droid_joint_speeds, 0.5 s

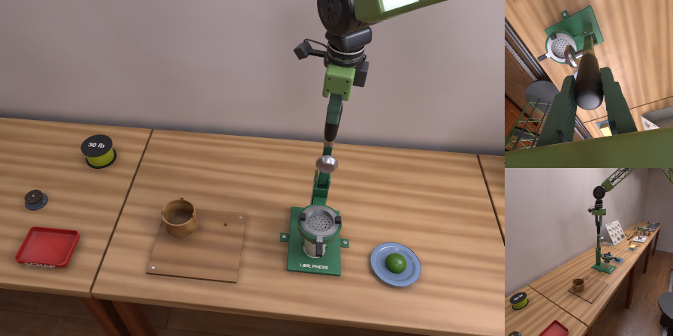R joints -3 43 85 0 53 135, 954 53 371, 0 0 -100, 75 -67 0, 28. Torso joints 816. Base. Camera 439 476 953, 60 -28 -75, -43 -90 -1

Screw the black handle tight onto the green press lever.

[0.00, 0.00, 0.00, 0.00, 0.00, 1.02, 0.58, 0.000, 0.000, 0.000, 0.000]
